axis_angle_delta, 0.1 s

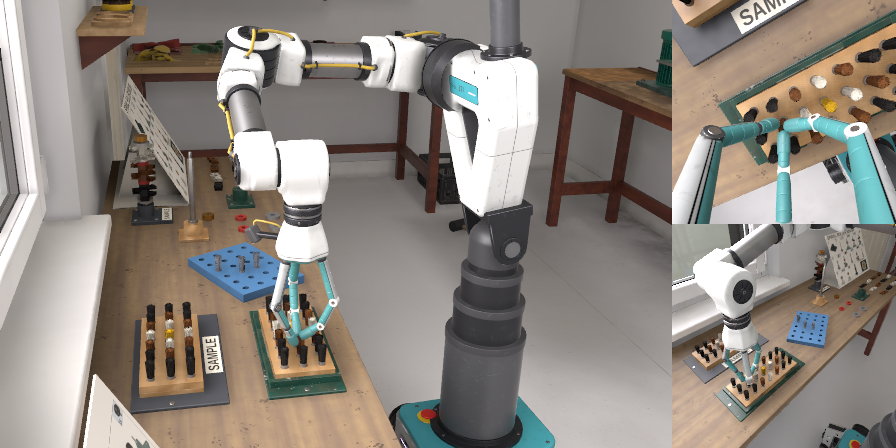R 428 158 65, 1 0 -100, -87 -49 0, 4, tips 0 -13 203, 9 1 195, -3 2 194. Base. Camera 690 1234 700, -26 -89 -37, -96 27 2

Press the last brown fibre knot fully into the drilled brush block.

position: -0.1 0.0 1.2; rotation: -0.12 0.93 0.35 0.2; gripper: 0.4; thumb: 0.0 0.1 0.0; index: -0.2 0.1 0.2; middle: -0.1 0.2 0.3
base: 0.0 0.0 0.0
